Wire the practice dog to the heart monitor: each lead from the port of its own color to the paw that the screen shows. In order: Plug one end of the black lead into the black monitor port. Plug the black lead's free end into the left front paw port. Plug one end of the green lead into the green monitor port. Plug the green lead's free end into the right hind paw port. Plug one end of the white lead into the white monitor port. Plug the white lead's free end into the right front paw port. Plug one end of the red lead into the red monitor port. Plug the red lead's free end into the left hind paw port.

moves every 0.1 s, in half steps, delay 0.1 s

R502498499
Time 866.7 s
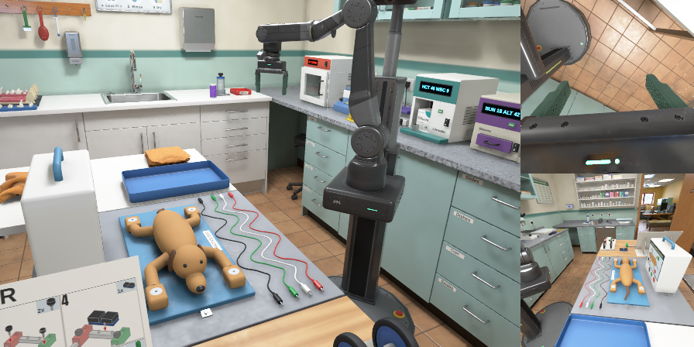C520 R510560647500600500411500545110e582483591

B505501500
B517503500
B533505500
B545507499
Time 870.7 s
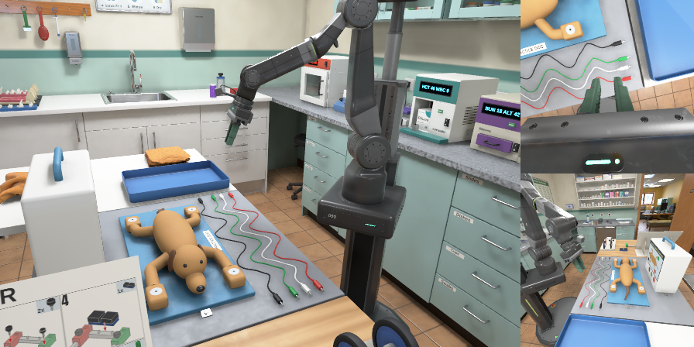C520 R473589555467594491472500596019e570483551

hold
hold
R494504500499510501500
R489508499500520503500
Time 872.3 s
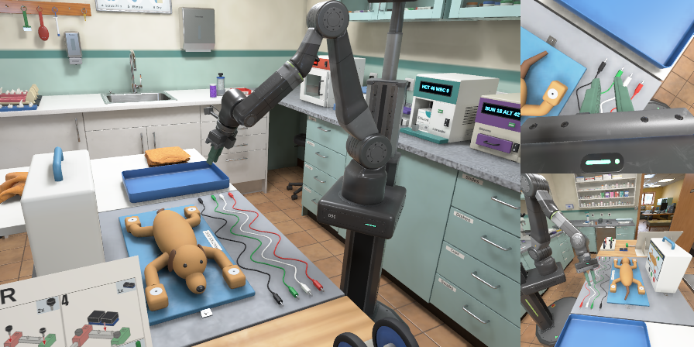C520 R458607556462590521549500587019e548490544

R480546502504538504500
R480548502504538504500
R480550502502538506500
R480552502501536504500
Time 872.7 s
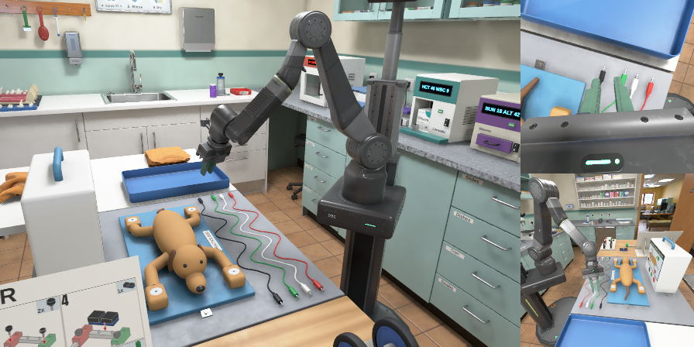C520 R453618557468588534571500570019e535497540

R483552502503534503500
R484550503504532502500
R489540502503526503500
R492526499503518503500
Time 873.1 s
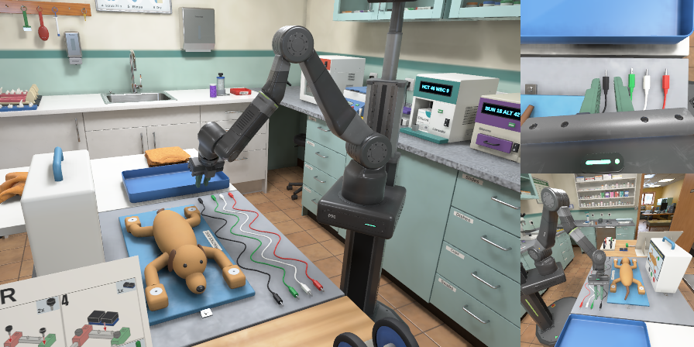C520 R448629557476587543587500550019e523507535

R497512500501508501500
hold
hold
hold
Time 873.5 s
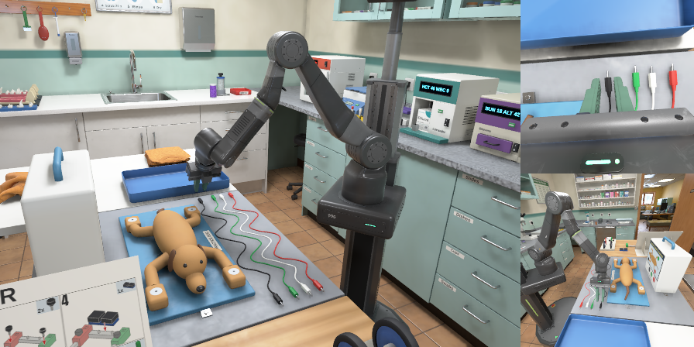C520 R448632557478586545589500545019e519511534

R503514500
R501530501
R501538501
R501536501
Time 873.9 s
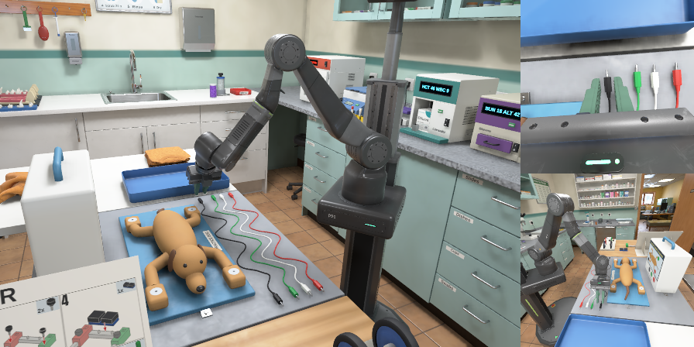C520 R447637557478586545589500545019e516514534

R503532500
R503524500
R503512500
hold
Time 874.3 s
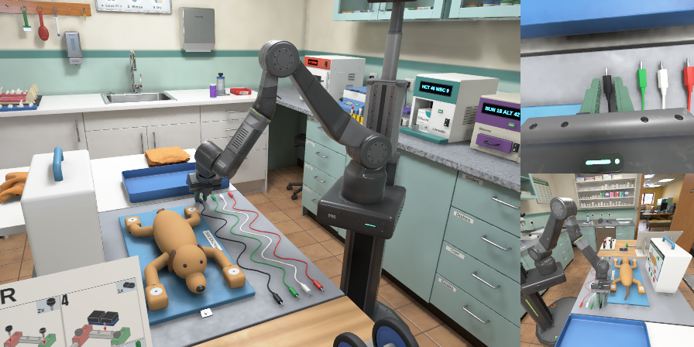C520 R448643557478586545589500545019e513517533

R501498501
R501498501500500500481
hold
hold
R503498500
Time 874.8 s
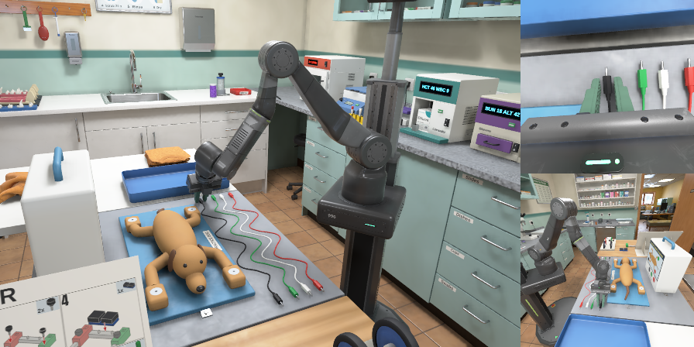C520 R447643557478586545589500545015e513517533

hold
hold
R501474499500494500500
R502448496500486500500
R506432476499478501500
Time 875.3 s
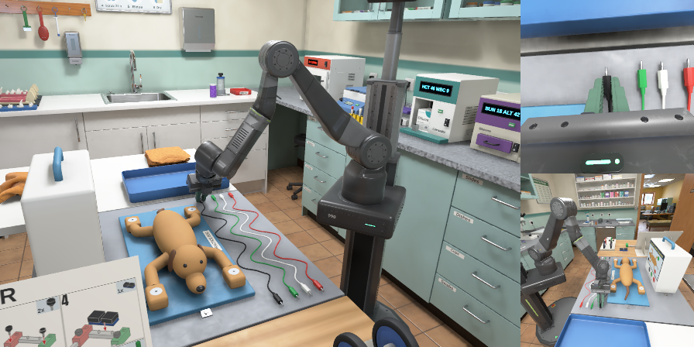C520 R447639557476586544588500548011e516514534

R510430454500470500500
R514440429500466500500
R517456413500464500500
R517464405500464500500
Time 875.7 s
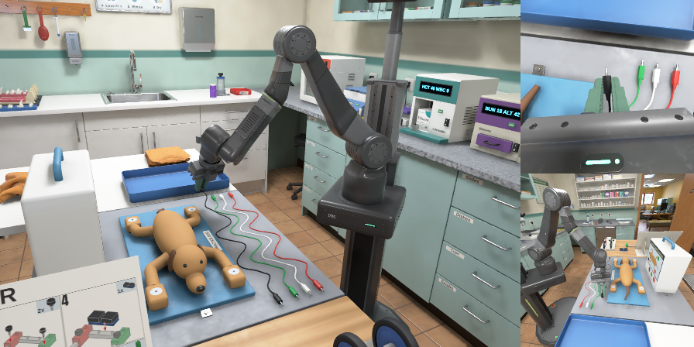C520 R449627548468587538577500564011e525506532

R516464403500464500500
R513466403500464500500
R506472404500464500500
R497476403500464500500
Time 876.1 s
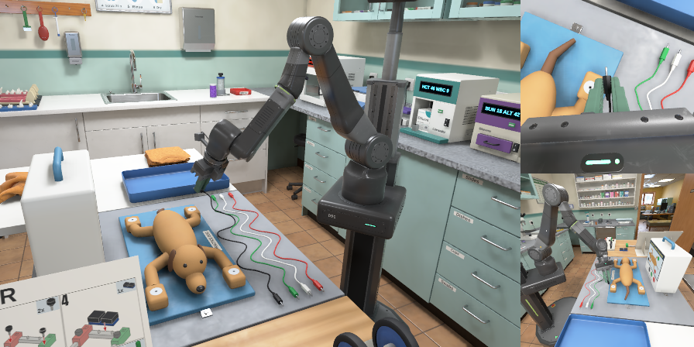C520 R452620526458586529556500583011e535501525

R490480404499464499500
R479482404497464500500
R472486405499464501500
R463492407500464500500
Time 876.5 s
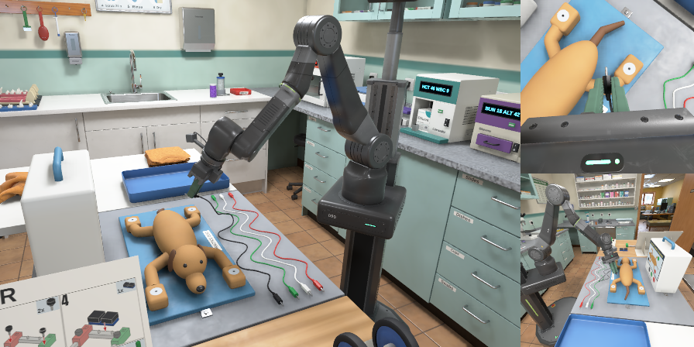C520 R448615502452587515529500596011e537502518

R458494407500464500500
R453498408499464501500
R452498409499464501500
R449502412499464501500
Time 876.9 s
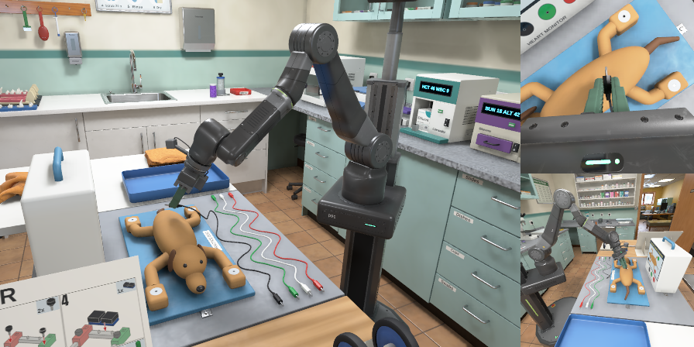C520 R438614482450586501502500600011e532509510

R447508413500464500500
R446518414500464500500
R444528421499464501500
R444544437499468501500
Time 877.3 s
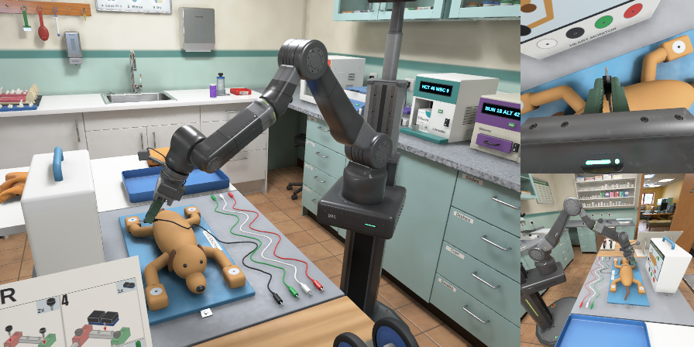C520 R427617465451587489478500598011e526517504

R450552453499472501500
R464544468499480501500
R476530481500488503500
R491514492501494501500
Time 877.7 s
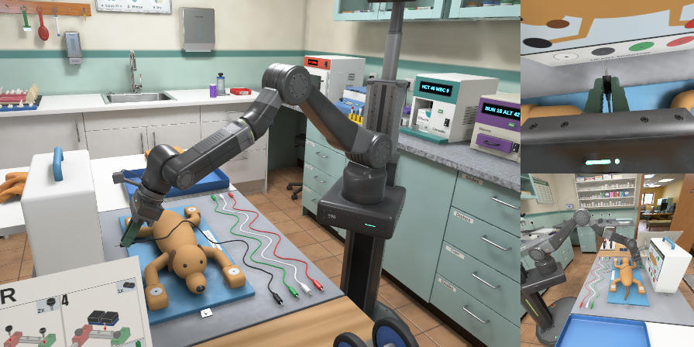C520 R415628453454586479458500591011e516534499

R499504499500498500500
hold
hold
hold
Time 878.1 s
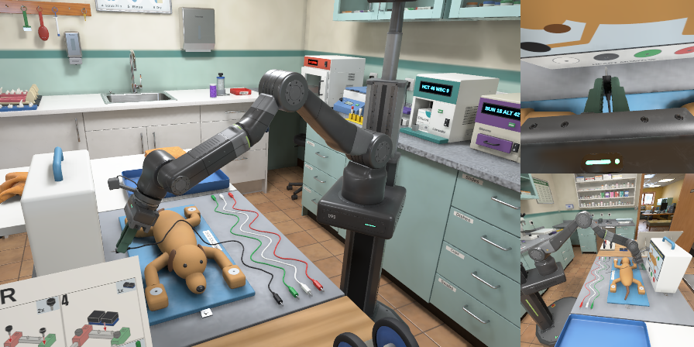C520 R414629452454586478456500590011e515535498

hold
R504496502
hold
R503496503
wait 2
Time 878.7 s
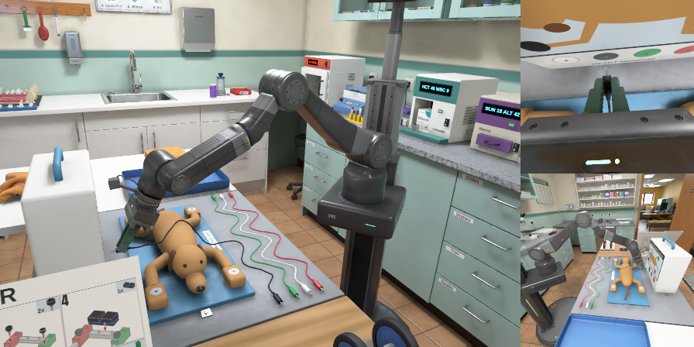C520 R414629453454586478456500590011e515534499

hold
R495498497
R486498493
R485500492
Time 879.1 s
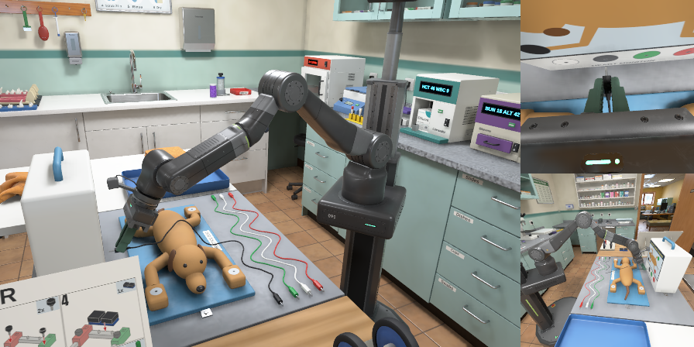C520 R413629452454586478456500590011e515535498

R488500495
R489498494
R489496494
R486498493
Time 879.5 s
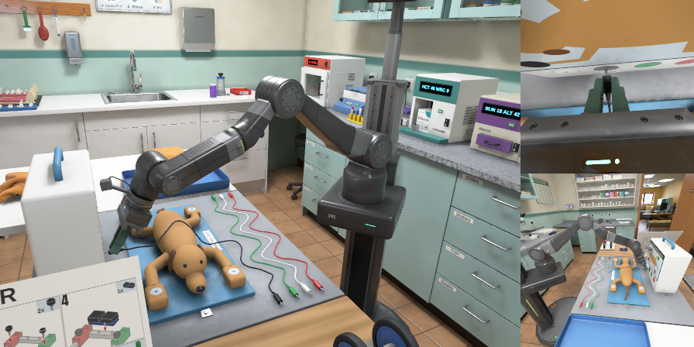C520 R410629451455587478456500590011e513539497

R482498492
R482498492
R481498490
R485500492
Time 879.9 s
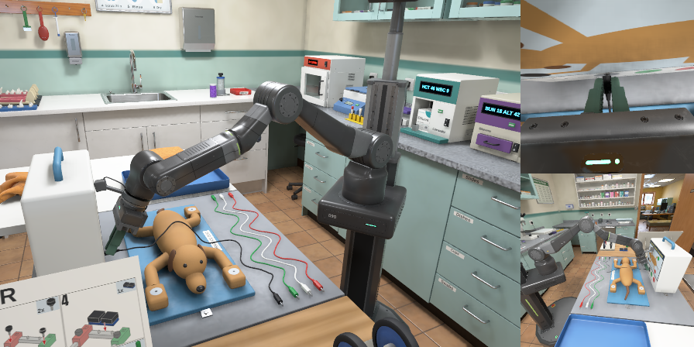C520 R408629450456587479456500590011e512542497

hold
R492498497
R496498498
R500498500
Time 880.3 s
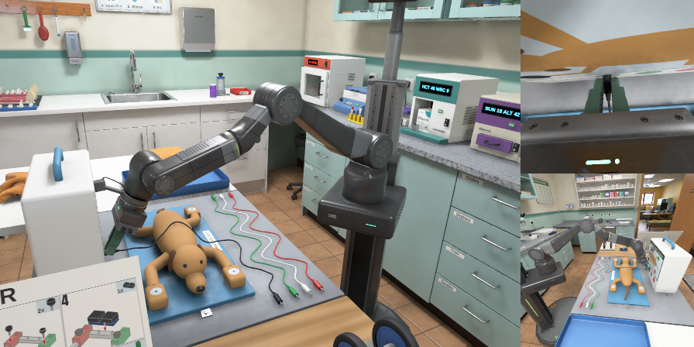C520 R408629450456587479456500590011e511543497

R503498500
R504496502
hold
hold
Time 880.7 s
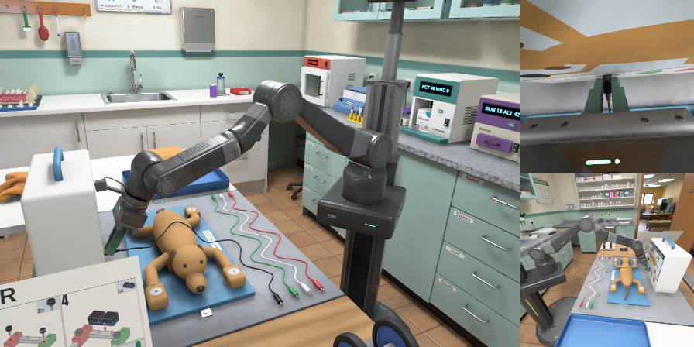C520 R408629450455586478456500590011e512541497

hold
hold
R504496502
hold
hold
R504496502500500500510
R504496502500500500507
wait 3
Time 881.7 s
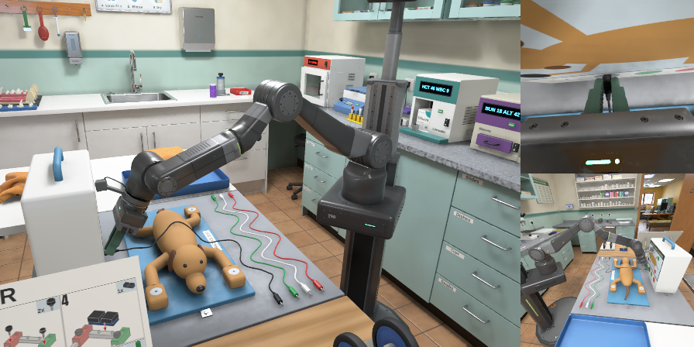C520 R408629450454586478456500590019e512541497

hold
R508486503
R521466508
R539444508500494500500
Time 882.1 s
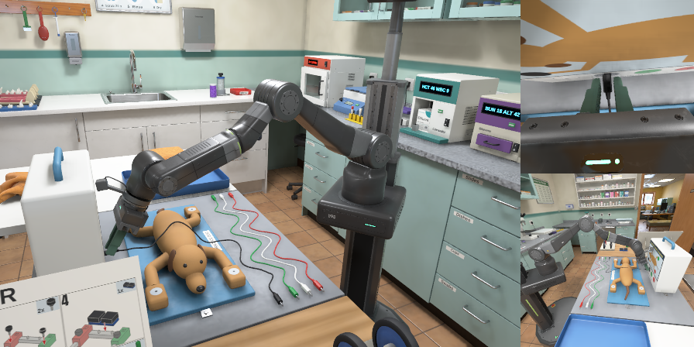C520 R409628450454586478456500590018e514537498

R561432500500484500500
R577436491500474500500
R585452481500468500500
R589470477500464500500
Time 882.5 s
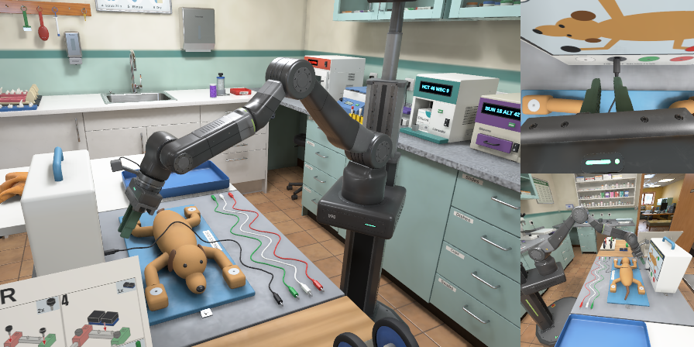C520 R422615449458586471444500583018e524521502

R591482476501462499500
R591490476501462499500
R592496475499464499500
R592496477499464499500
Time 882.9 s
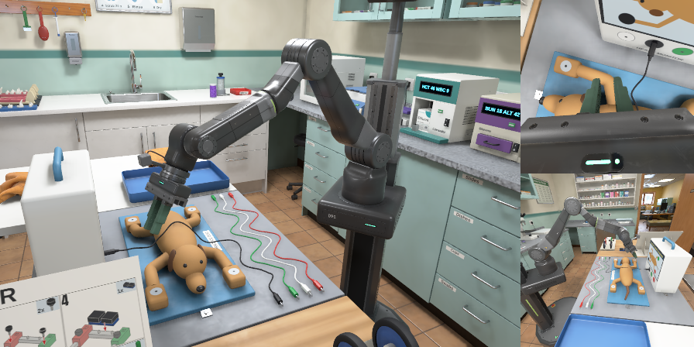C520 R442612443467586461423500564018e533512504

R593496479501462499500
R593498479501462499500
R594500476500464500500
R592498477500464500500
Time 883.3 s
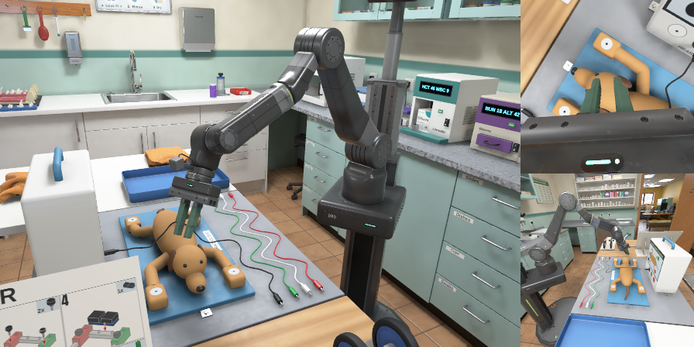C520 R459611439478586455410500543018e538508505

R593498479500462500500
R593498479500462497500
R593500479500464497500
R590502481500464500500
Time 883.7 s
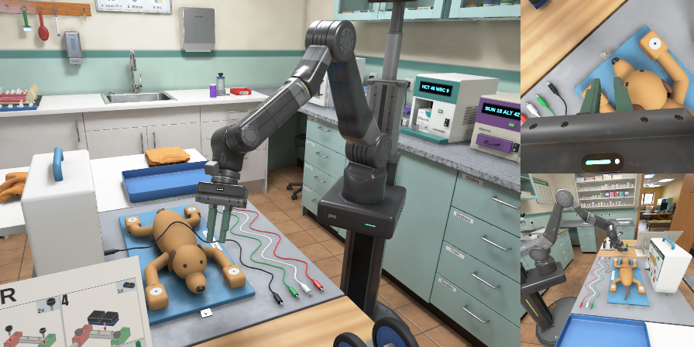C520 R482612433493587450401500513018e547503505

R589508483500464500500
R583522482500462500500
R579538484500462500500
R570552486500464500500
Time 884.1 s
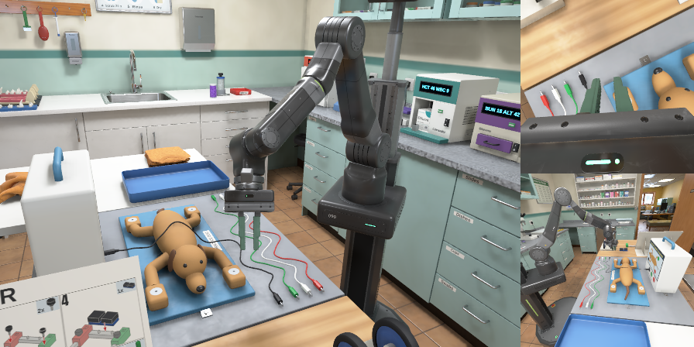C520 R500615429507587450401499485018e551503502

R560566490501466499500
R547566493501472499500
R533552495499478499500
R520530498499488499500
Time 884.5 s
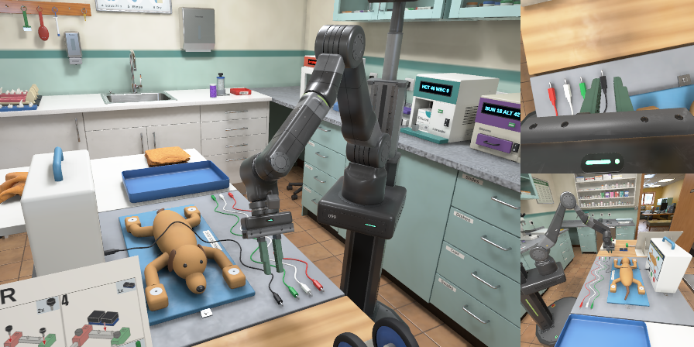C520 R511628426517587454406500465018e549507495

R508510501500496500500
R504500502
hold
hold
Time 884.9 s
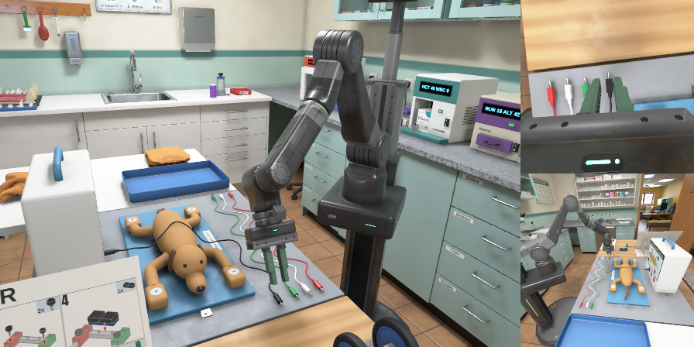C520 R514632426520587454409500459018e548510493

hold
hold
R499500501
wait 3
R500516503
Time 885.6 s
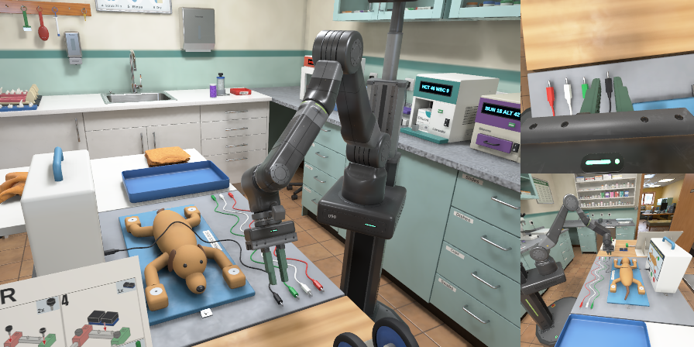C520 R513632426520587454409500459018e548510493

R499532501
R499538501
R500536503
R500532503
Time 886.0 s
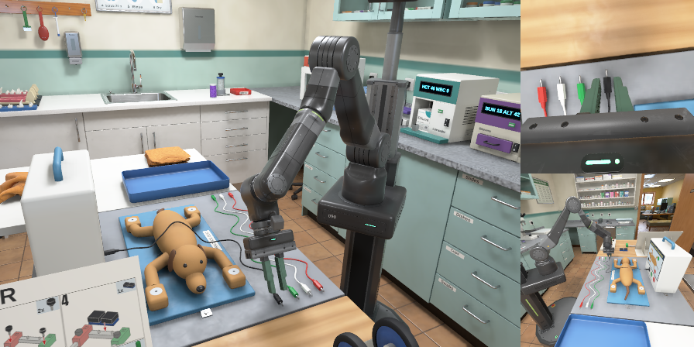C520 R513639426520587455409500459018e545513491

R500524503
R501512501
hold
hold
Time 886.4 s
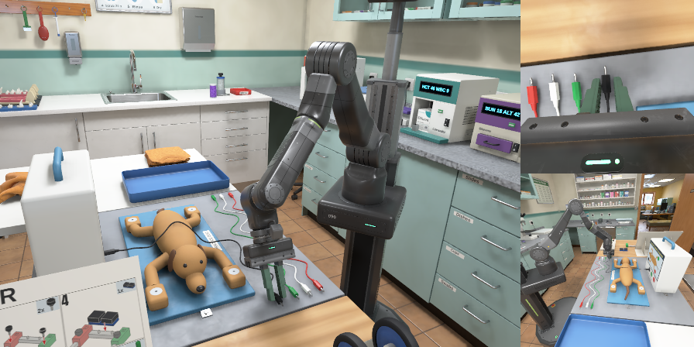C520 R513643426520587454409500459018e543516489

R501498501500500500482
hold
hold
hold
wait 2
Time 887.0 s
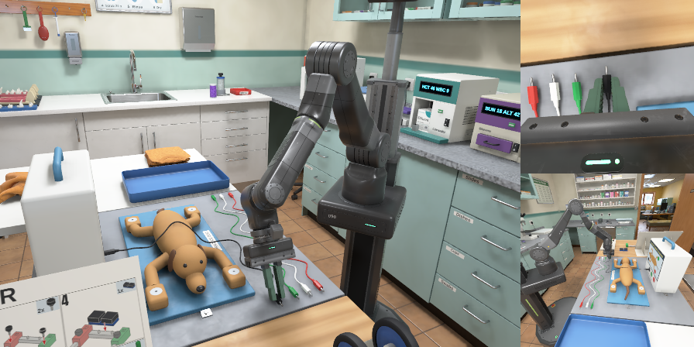C520 R513643426520587454409500459011e543516489

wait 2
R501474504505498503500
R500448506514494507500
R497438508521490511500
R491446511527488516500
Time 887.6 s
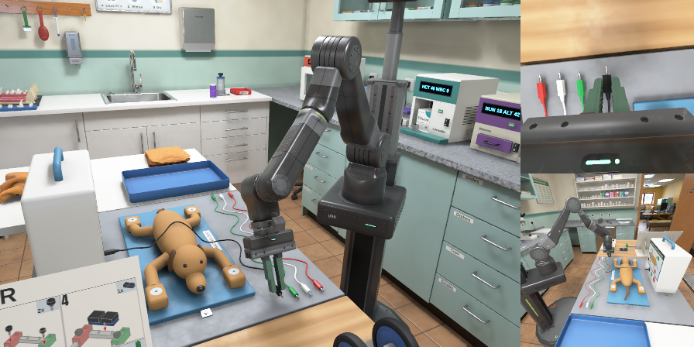C520 R512636427519590461410500457012e546513490

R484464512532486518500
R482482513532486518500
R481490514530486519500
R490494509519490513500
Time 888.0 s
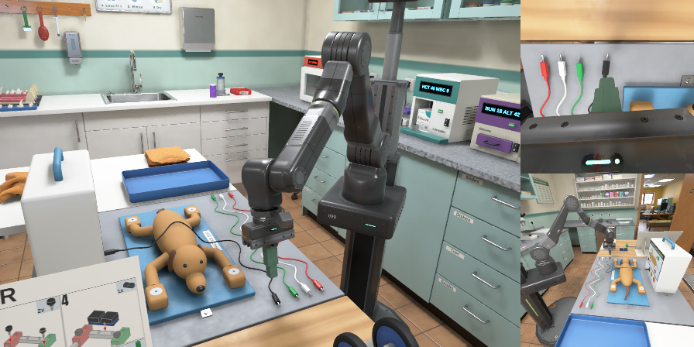C520 R509630429510598484415500447000e552511489

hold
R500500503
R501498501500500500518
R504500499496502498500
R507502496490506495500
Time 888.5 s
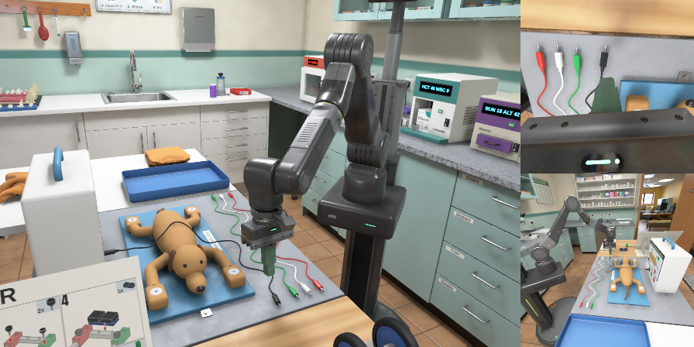C520 R508629430507599490417500445000e553511488

R507504496485512492500
R509504492479516489500
R510504491475516487500
R513504491474516486500
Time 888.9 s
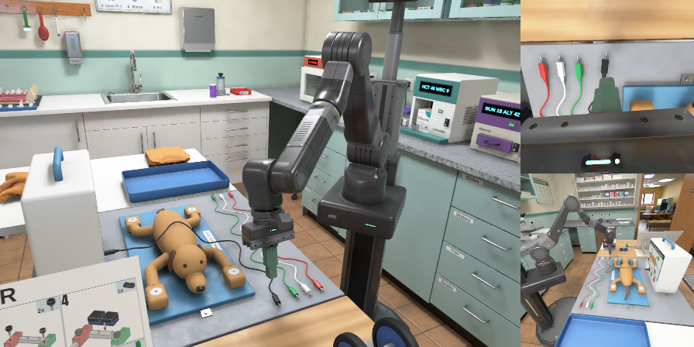C520 R509630428512597477412500453004e551510490

R512504489475516487500
R509504492477516489500
R507502493479514492500
R504500496485510495500
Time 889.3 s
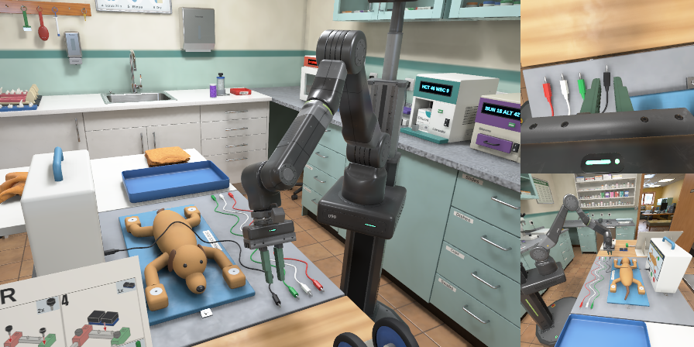C520 R511632426516590460407500463018e549510492

R504500499
R504500499497502500500
hold
R501498501
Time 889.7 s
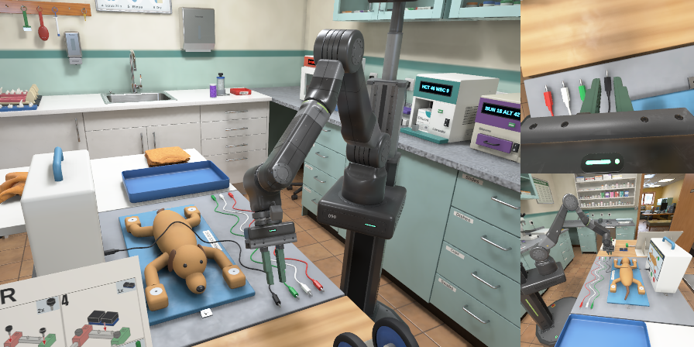C520 R512632425516587453405500468018e548509493

hold
R501508501
R503526500
R503538500
R503538500499500499500
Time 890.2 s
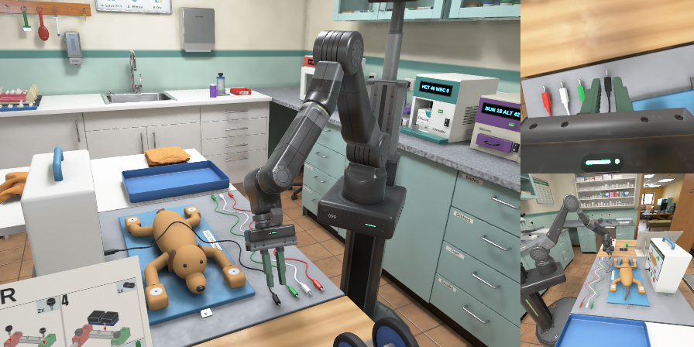C520 R512636425516587453405500468018e547512491

R501532501
R501526501500500500500
R501518501
hold
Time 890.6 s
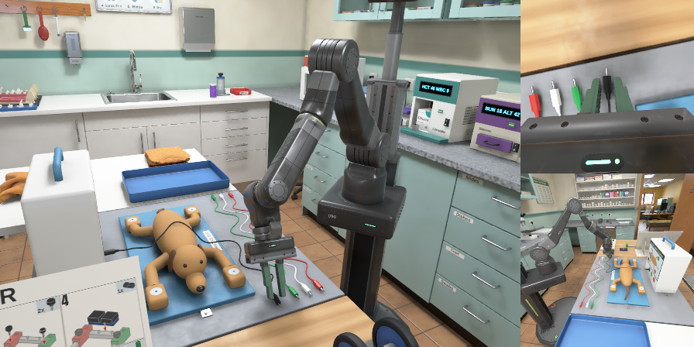C520 R512643425516587453405500468018e544516489

hold
R501498501500500500482
hold
hold
hold
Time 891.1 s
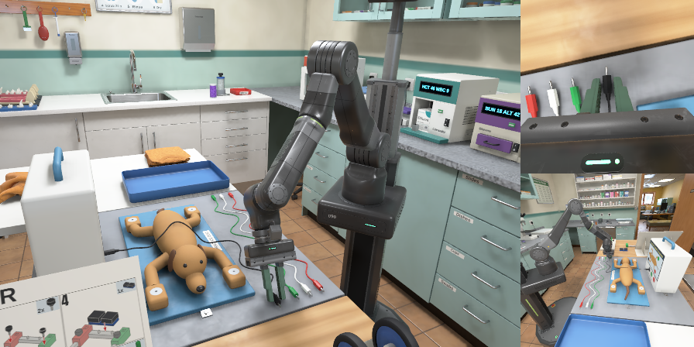C520 R512643425516587453405500468012e544516488

hold
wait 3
R501474501505498503500
R501450504512494505500
R498440507521490508500
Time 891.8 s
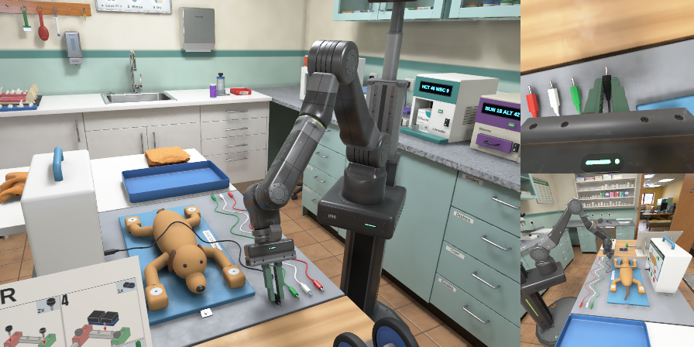C520 R512640425516588455406500467011e547513490

R494446511526488512500
R488464513529486512500
R484480515529484515500
R482490516530484516500
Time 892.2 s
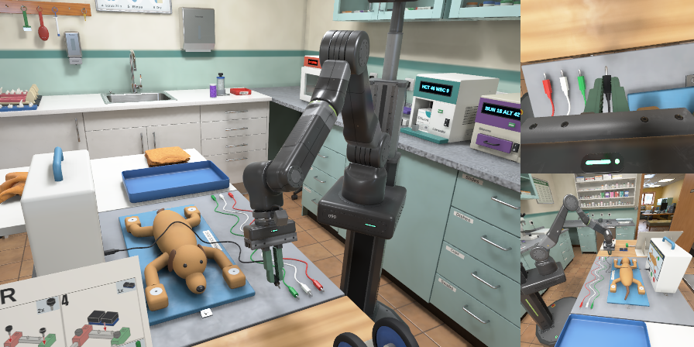C520 R511630427513595472409500459011e551510490

R484490515530484516500
R482490513527484516500
R481492514526484517500
R481490514527486519500
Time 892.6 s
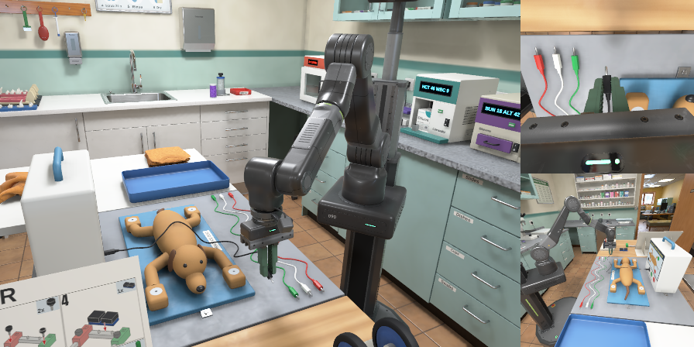C520 R506628430502600497415500447011e554513486

R481488514529486520500
R481488514527484522500
R481488514524484521500
R479488513524484521500
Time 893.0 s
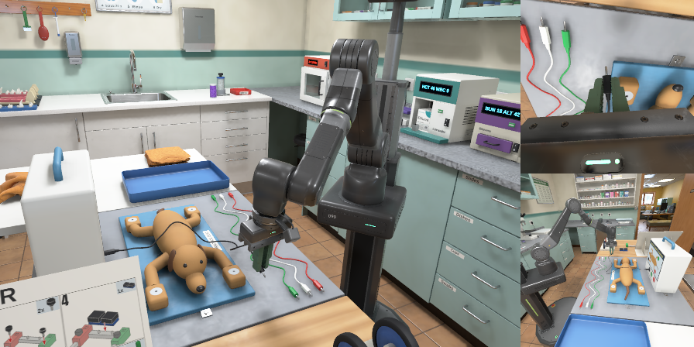C520 R501626433486598517422500437011e557515481

R479486513524484521500
R479486513523486523500
R479486513524486524500
R478486511523484525500
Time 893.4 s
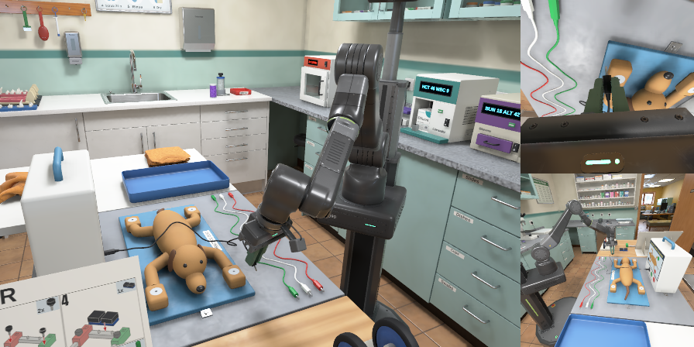C520 R496623436468589531430500429011e559518478

R478484509523484525500
R480482510520484525500
R478484511520484525500
R478484511518486527500
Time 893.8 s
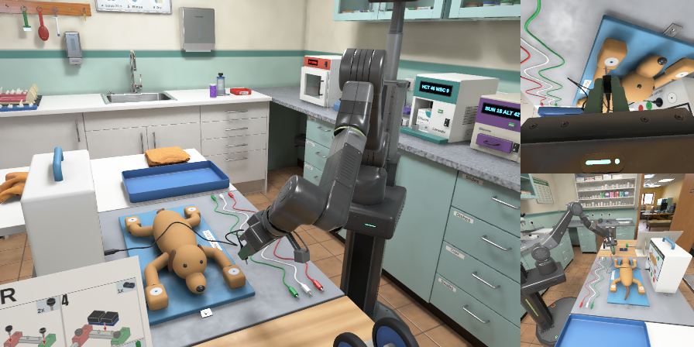C520 R492620437451577540438500422011e560520476

R480488507518486527500
R483502505517484528500
R486518505514486525500
R493530504510490518500
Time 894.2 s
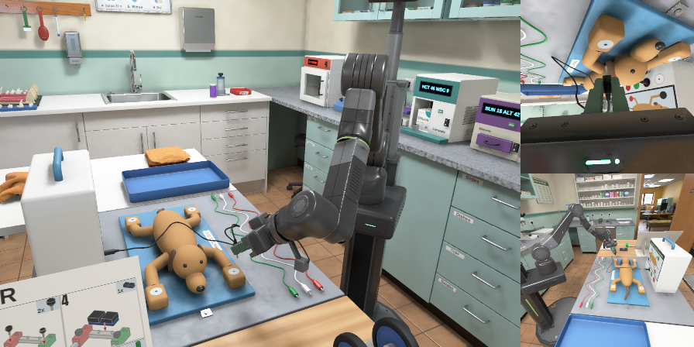C520 R487620439430558542448500415011e560524472

R497532503506494510500
R500520503502496506500
R500506503
R501498501500500500500
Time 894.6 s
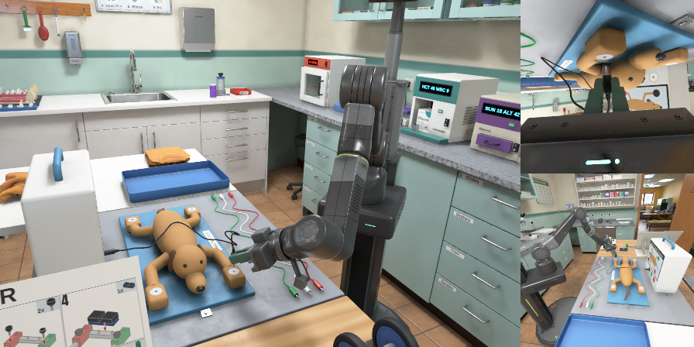C520 R486625439424550542452500412011e559528469

hold
R501500501
R500506503
R500512503
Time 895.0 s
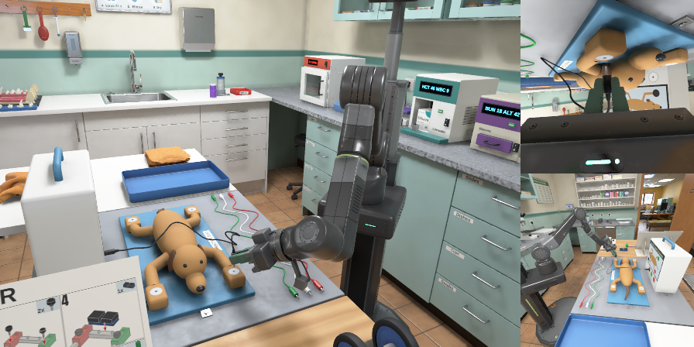C520 R487625439424550542452500412011e559529469

R500514503
R500514503
R500514503
R501514501
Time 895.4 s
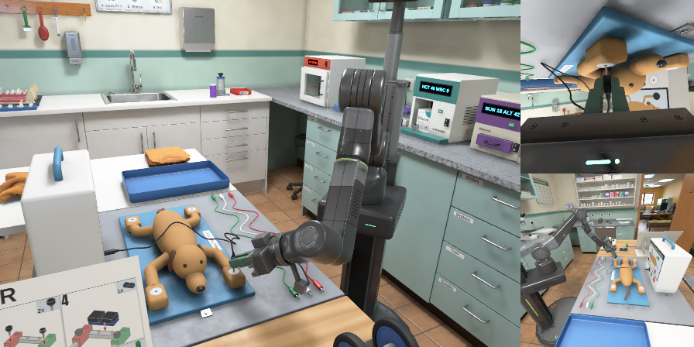C520 R486629439424550542452500413011e559531467

R501516501
R501518501500500500500
R500520503
R499522501
